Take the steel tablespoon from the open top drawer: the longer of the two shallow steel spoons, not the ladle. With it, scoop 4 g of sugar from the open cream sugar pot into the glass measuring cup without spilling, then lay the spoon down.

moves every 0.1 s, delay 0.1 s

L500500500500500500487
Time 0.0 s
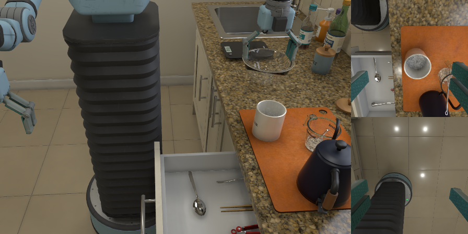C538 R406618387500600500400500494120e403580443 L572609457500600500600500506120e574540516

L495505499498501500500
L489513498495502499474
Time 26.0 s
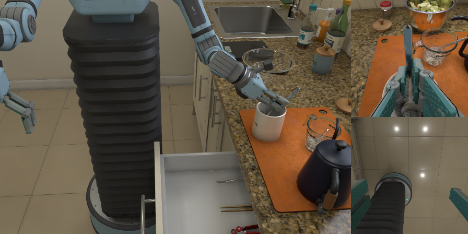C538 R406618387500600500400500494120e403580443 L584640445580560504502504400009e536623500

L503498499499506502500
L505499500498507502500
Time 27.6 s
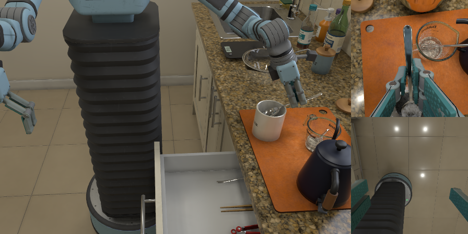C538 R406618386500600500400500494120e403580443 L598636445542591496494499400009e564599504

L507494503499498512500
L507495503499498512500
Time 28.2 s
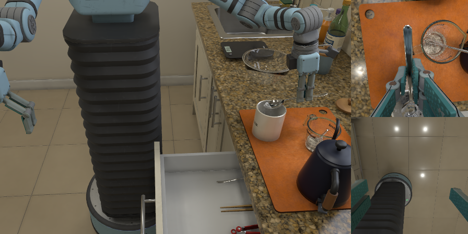C538 R406618386500600500400500494120e403580443 L602634446518598496500496400009e568591502

hold
hold
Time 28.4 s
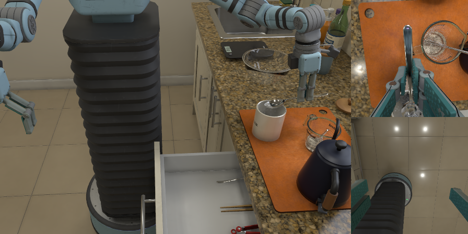C538 R406618386500600500400500494120e403580443 L602634446518598496500495400009e568591503

hold
hold
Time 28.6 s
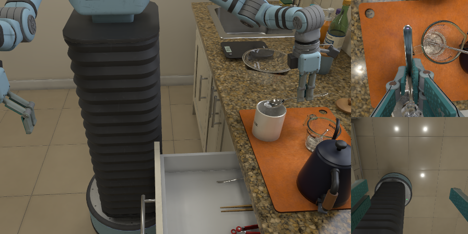C538 R406618387500600500400500494120e403580443 L602634446518598496500496400009e568591503

hold
L503500499500497502500
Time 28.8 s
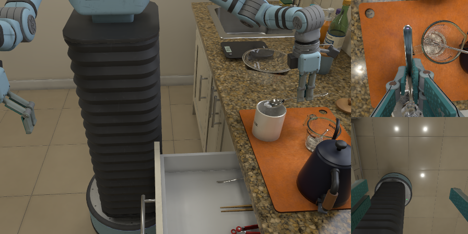C538 R406618387500600500400500494120e403580443 L602634446518598496500496400009e568591503

L507500499499494504500
L510500498499491504500
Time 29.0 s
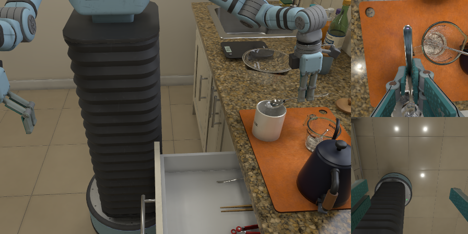C538 R406618387500600500400500494120e403580443 L603634446515599496505495400009e568591501

L512500497499488504500
L513501497499486504500
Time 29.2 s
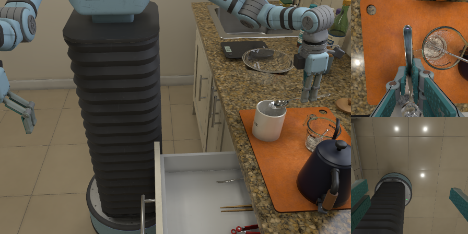C538 R406618387500600500400500494120e403580443 L606634446511599497513495401009e567590497

L514501498499485502500
L514501499499485500500
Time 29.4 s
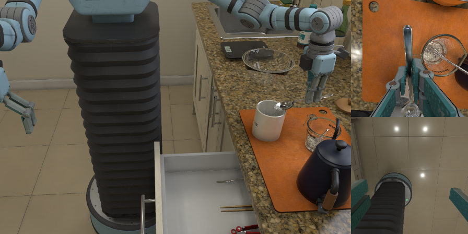C538 R406618386500600500400500494120e403580443 L609634445509600497524495403009e566588493

L514501501500484499500
L514500504500484499500
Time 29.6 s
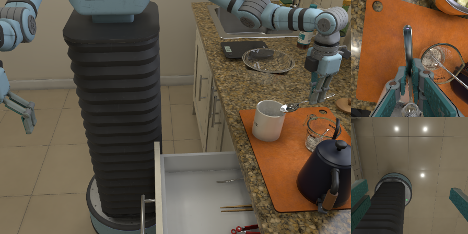C538 R406618386500600500400500494120e403580443 L611635445508600498535495407009e566585490

L513501506500484499500
L512501508500483500500
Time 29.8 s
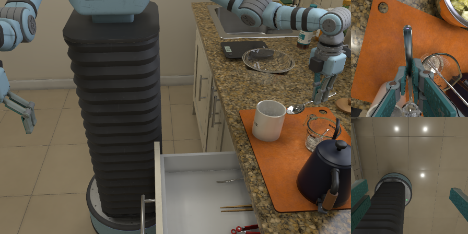C538 R406618386500600500400500494120e403580443 L614635447508600499546495412009e566583488

L510501508500484500500
L509501509500484499500
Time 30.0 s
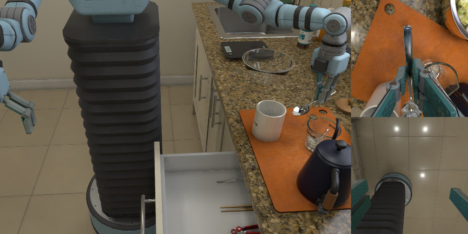C538 R406618387500600500400500494120e403580443 L616636448508600500556495418009e566581487

L508501509500484499500
L507501509500485499500
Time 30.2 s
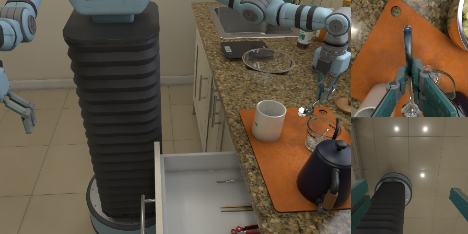C538 R406618386500600500400500494120e403580443 L618636450508600501566495425009e566580487

L507501509501485498500
L507501510502484497500
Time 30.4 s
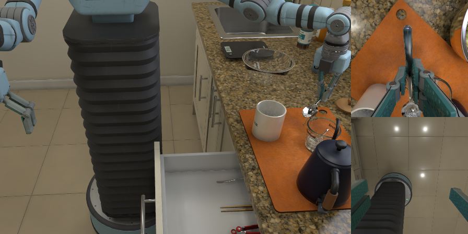C538 R406618387500600500400500494120e403580443 L620636452509600502574495433009e566579487

L507501509502484496500
L506501508503486496500
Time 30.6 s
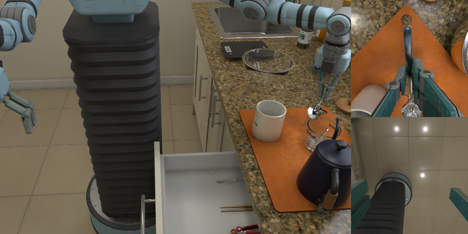C538 R406618387500600500400500494120e403580443 L621637454512599505581493442009e566579487

L506501508503487497500
L505500506502490497500
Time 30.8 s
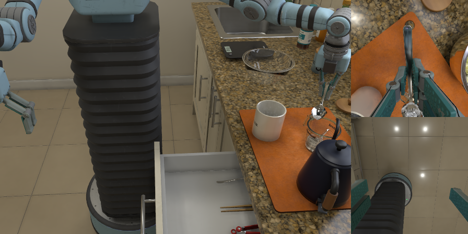C538 R406618387500600500400500494120e403580443 L623637456513599508587493451009e566578486

L503499504502492497500
L504497500504499494500
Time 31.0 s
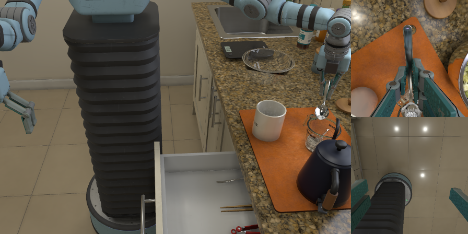C538 R406618386500600500400500494120e403580443 L623637457515598511589491456009e566577485

L505494495507506490500
L504493493509509487500
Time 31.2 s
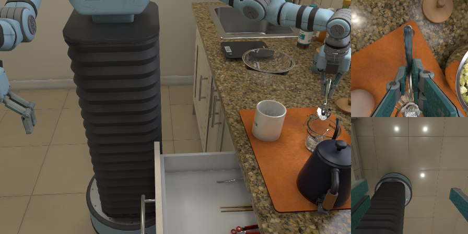C538 R406618387500600500400500494120e403580443 L625636456522596515587488452009e565580485

L503494493509509486500
L501494492508509487500
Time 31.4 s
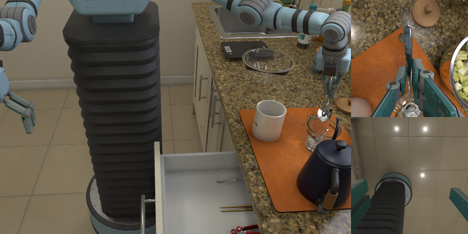C538 R406618386500600500400500494120e403580443 L625634454533592519582482445009e563585485

L501493492508510487500
L500494493508510487500
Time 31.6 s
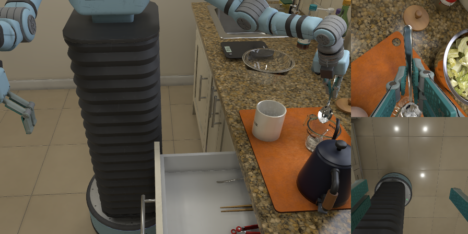C538 R406618386500600500400500494120e403580443 L626633452543587522576478439009e562588486

L499495493507510486500
L498496492506511486500
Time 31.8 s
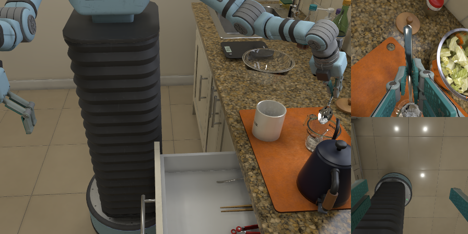C538 R406618386500600500400500494120e403579443 L626632451554581523568474432009e560593487

L498495493506511486500
L497495493505510487500
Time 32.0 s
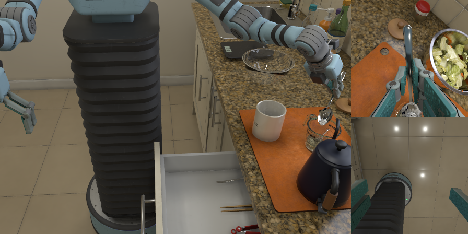C538 R406618387500600500400500494120e403579443 L625631449564574521560470426009e559597489

L497496492505511487500
L497496492505512487500
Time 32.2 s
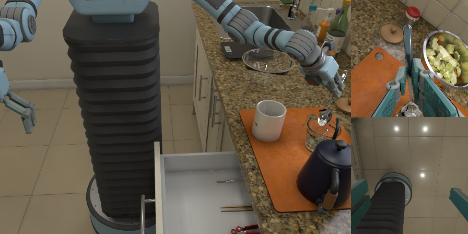C538 R406618387500600500400500494120e403579443 L624630447572567518550467420009e558601491

L496495493505512486500
L496495493505511487500
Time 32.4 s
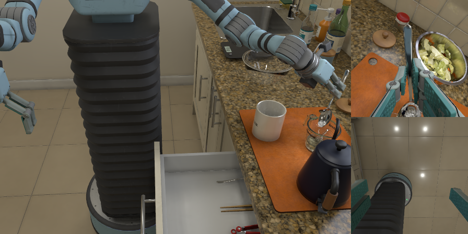C538 R406618386500600500400500494120e403579443 L624628446580558513539466415009e556604494

L495495493505512487500
L495495493504513487500
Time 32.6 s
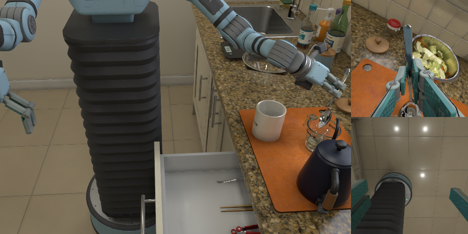C538 R406618387500600500400500494120e403579443 L623627444586550508529466411009e555607496

L495495493504513487500
L496496494505512488500
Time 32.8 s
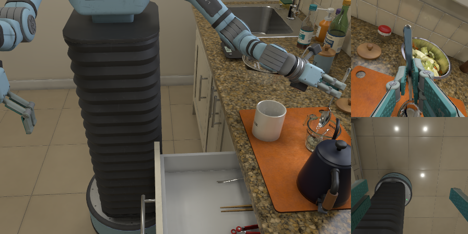C538 R406618387500600500400500494120e403579443 L621626443591541501516466407009e554610500

L495496494504512489500
L497498496502508494500
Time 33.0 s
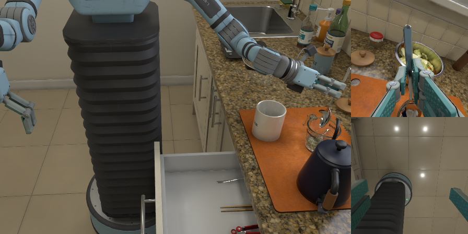C538 R406618387500600500400500494120e403579443 L620625441594534494505468405009e554612503

L499499499501503498500
hold
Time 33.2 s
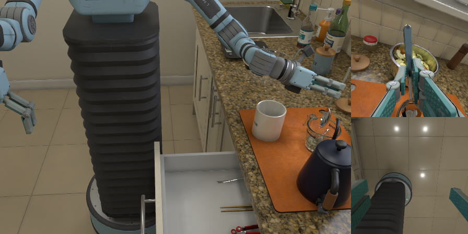C538 R406618387500600500400500494120e403579443 L620625441594532492502469405009e554612504

hold
hold
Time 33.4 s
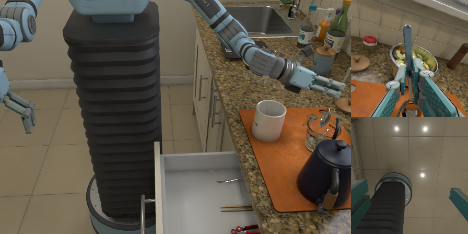C538 R406618387500600500400500494120e403580443 L620625441594532492502469405009e554612504

hold
hold
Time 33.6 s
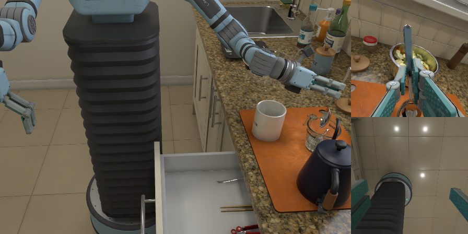C538 R406618386500600500400500494120e403580443 L620625441594532492502469405009e554612504

L501496502
L502492503
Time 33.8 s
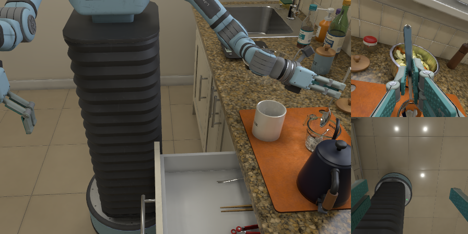C538 R406618386500600500400500494120e403580443 L620625441594532492502469405009e554612505

L503487505
L504486506499499501500
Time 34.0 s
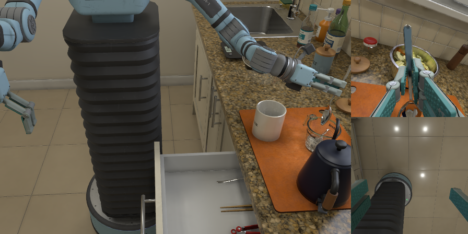C538 R406618386500600500400500494120e403580443 L621622442594532491502469405009e556610506

L504491506497496508500
L503499506496494515500
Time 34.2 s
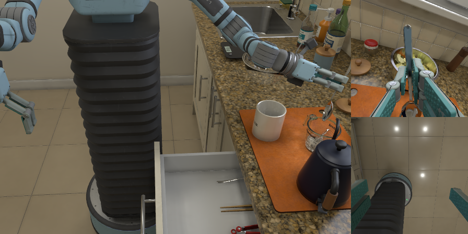C538 R406618387500600500400500494120e403580443 L622620443593536493506467406009e558608506

L501504507495492518500
L500506508495492519500
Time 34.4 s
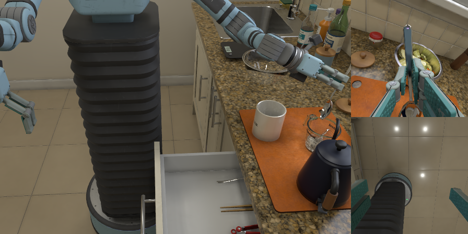C538 R406618387500600500400500494120e403580443 L622621445588548496515465407009e561604505

L499506509496492519500
L497506511496492520500
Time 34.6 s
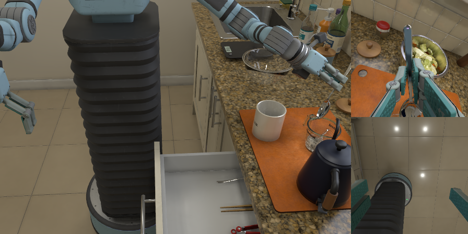C538 R406618386500600500400500494120e403580443 L622623447580560500525465410009e563601504

L497507512496492520500
L498507512497493520500
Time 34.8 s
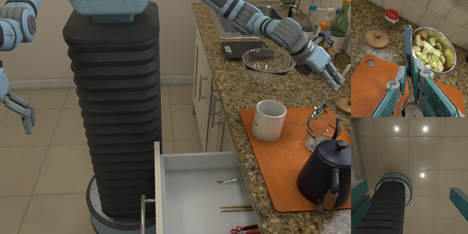C538 R406618386500600500400500494120e403580443 L621624449570571502536467413009e566597505

L497507513497493520500
L496506513496493520500
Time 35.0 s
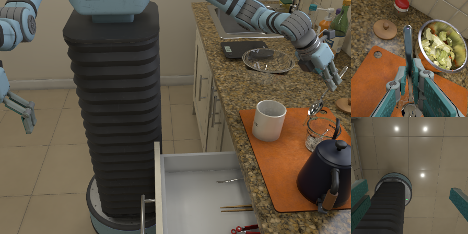C538 R406618387500600500400500494120e403580443 L621626452559581504545471415009e568593505

L495507514496492519500
L495508515497492520500
